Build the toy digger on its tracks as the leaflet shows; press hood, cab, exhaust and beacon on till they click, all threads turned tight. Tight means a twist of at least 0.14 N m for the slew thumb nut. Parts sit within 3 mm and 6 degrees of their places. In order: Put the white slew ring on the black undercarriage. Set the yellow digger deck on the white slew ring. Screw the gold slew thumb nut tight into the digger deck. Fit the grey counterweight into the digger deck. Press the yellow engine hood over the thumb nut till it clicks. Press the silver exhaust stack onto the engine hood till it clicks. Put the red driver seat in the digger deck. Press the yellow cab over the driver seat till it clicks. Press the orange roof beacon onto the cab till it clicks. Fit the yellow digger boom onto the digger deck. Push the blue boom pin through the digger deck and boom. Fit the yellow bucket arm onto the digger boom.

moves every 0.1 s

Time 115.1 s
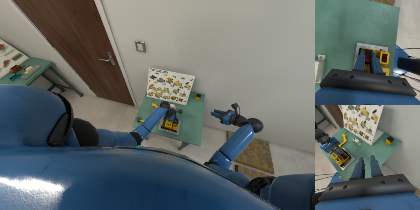C560 R601667331457565563583500556021e569649241 L543713332547587485470500405019e468647278

L500499500
hold
hold
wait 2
L500500499
L500502499
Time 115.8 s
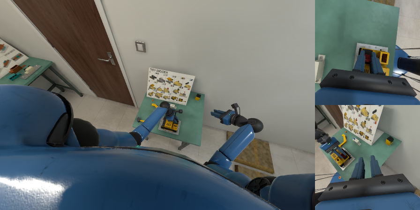C560 R601667331457565563583500556021e569649241 L543713332547587485470500405019e468647278

L500503499
L500502499
hold
hold
L500501499500500500510
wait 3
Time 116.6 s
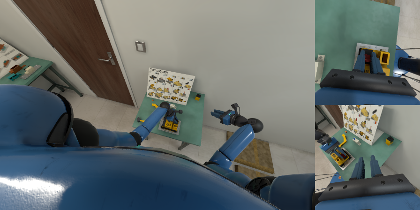C560 R601667331457565563583500556021e569649241 L543714332548587485470500405019e468647278

hold
hold
L500499501
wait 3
R500500502501498497500 L498494500
R500501505502496494500 L496487501
